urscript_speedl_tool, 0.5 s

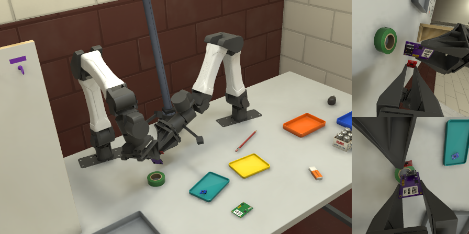R -126 771 1094, 26 96 -2, 84 -24 -49, 39. L -104 779 1141, -73 38 -57, -35 -92 -17, 15. Camera 875, -3 49 87, 100 6 0

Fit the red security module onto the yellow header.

speedl(in_tool([0.000, 0.000, 0.000, 0.00, 0.00, 0.00]), a=5) # right
rq_move(157) # right
speedl(in_tool([0.007, 0.034, 0.040, 0.00, 0.02, 0.01]), a=5) # left
rq_move(239) # left
